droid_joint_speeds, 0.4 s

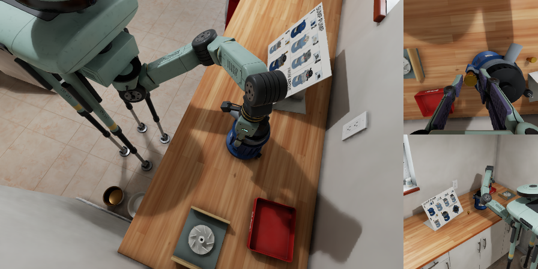R joints -40 117 68 77 66 115 129, 727 -37 218, 0 0 -100, -5 100 0, 33. Torso joints 617. Base. Camera 723 -331 798, -18 37 -91, 88 47 2

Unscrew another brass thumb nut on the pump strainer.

[0.00, 0.00, 0.00, 0.00, 0.00, 0.00, 0.59, 0.82, 0.000, 0.000, 0.000, 0.000]
